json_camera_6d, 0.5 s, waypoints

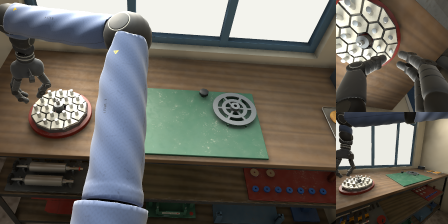R -536 -67 1173, -19 69 70, -88 19 -43, 27, tips 0 -26 177, 15 25 178, -15 24 178. Base. Camera 986, 7 -67 -74
{"arm": {"position": [-0.536, -0.067, 1.173], "rotation": [0.430, 0.697, -0.574, -0.883, 0.193, -0.427], "gripper": 0.027, "thumb": [0.000, -0.026, 0.177], "index": [0.015, 0.025, 0.178], "middle": [-0.015, 0.024, 0.178]}, "base": [0.000, 0.000, 0.000]}

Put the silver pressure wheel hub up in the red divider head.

{"arm": {"position": [-0.434, -0.083, 1.167], "rotation": [0.385, 0.713, -0.586, -0.906, 0.173, -0.386], "gripper": 0.062, "thumb": [0.000, -0.043, 0.177], "index": [0.015, 0.042, 0.178], "middle": [-0.015, 0.042, 0.179]}, "base": [0.000, 0.000, 0.000]}
